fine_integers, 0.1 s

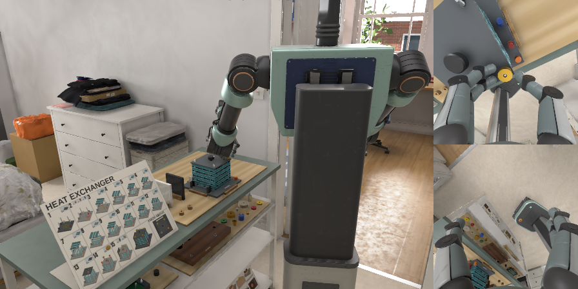R 583 -168 226, -1 0 -100, -83 -56 1, 126, tips 0 -80 143, 12 78 144, -12 79 144. L 513 353 160, 0 0 -100, 52 -86 0, 32, tips 0 25 146, 12 -24 147, -12 -24 147. Base. Camera -1007 158 759, 93 15 -33, 15 -99 -3
58283,-16830,22613,27674,-14717,-68,12610,0,-7985,14272,1152,7849,14386,-1151,7878,14389,51333,35277,16002,-30253,-8427,33,3206,0,2513,14575,1151,-2441,14688,-1151,-2366,14709,0,0,0

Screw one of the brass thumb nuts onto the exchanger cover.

58268,-16834,22623,27664,-14711,-46,12610,0,-7895,14300,1152,7882,14372,-1151,7911,14375,51360,35292,15971,-27392,-15368,-11,3191,0,2546,14537,1151,-2428,14693,-1152,-2426,14711,1,6,-4
